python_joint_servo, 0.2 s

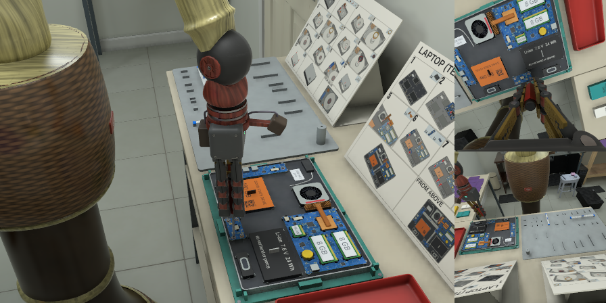R joints 37 23 43 91 0 22 154, 438 -310 956, 0 0 -100, -20 -98 0, 16. Torso joints 409. Camera 384 -1005 1539, 6 82 -56, 99 -10 -5
arm.servo_j([0.651, 0.399, 0.752, 1.590, -0.001, 0.393, 2.693])
arm.gripper.move(0.016)
torso.move(0.409)

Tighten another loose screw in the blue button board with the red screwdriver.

arm.servo_j([0.651, 0.389, 0.747, 1.596, -0.001, 0.404, 2.780])
arm.gripper.move(0.000)
